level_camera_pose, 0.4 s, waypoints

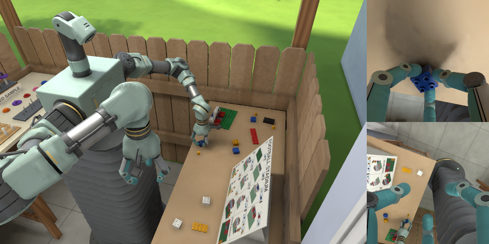R -122 533 435, 0 100 0, -88 -1 47, 60, tips 0 -38 146, 33 19 147, -33 19 146. L 56 994 1010, 0 100 -1, 47 -1 -89, 24, tips 0 15 143, 20 -8 146, -22 -9 146. Base. Camera 1014, -3 64 77, 100 5 0
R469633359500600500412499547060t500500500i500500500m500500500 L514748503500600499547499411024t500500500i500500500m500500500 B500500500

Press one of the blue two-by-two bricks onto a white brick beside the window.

Rt500501500i501499500 L514744503500600499547499411009t500492496i479507490m522509489
